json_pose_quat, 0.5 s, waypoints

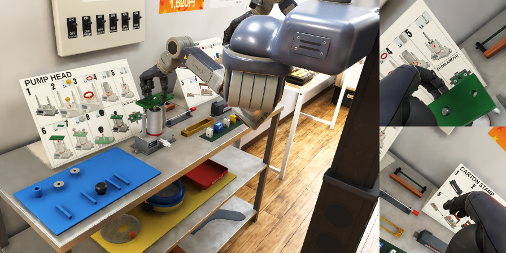R 446 -353 351, 0 0 -100, 100 0 0, 96, tips 15 -12 123, 21 106 124, 4 106 125, -13 107 122, -28 104 102. L 575 -40 185, 0 2 -100, -100 1 0, 53, tips 15 -11 125, 24 -79 125, 7 -79 126, -10 -42 56, -22 -42 51. Base. Camera -182 752 643, 53 -71 -46, -78 -63 7
{"right": {"position": [0.446, -0.353, 0.351], "rotation": [0.002, -0.707, -0.707, -0.001], "gripper": 0.096, "thumb": [0.015, -0.012, 0.123], "index": [0.021, 0.106, 0.124], "middle": [0.004, 0.106, 0.125], "ring": [-0.013, 0.107, 0.122], "little": [-0.028, 0.104, 0.102]}, "left": {"position": [0.575, -0.040, 0.185], "rotation": [0.007, -0.705, 0.709, 0.005], "gripper": 0.053, "thumb": [0.015, -0.011, 0.125], "index": [0.024, -0.079, 0.125], "middle": [0.007, -0.079, 0.126], "ring": [-0.010, -0.042, 0.056], "little": [-0.022, -0.042, 0.051]}, "base": [0.000, 0.000, 0.000]}

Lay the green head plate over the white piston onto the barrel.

{"right": {"rotation": [0.001, -0.707, -0.707, 0.000]}, "left": {"position": [0.575, -0.040, 0.178], "gripper": 0.038, "thumb": [0.016, -0.027, 0.123], "index": [0.023, -0.073, 0.125], "middle": [0.006, -0.071, 0.124], "ring": [-0.011, -0.042, 0.057]}}
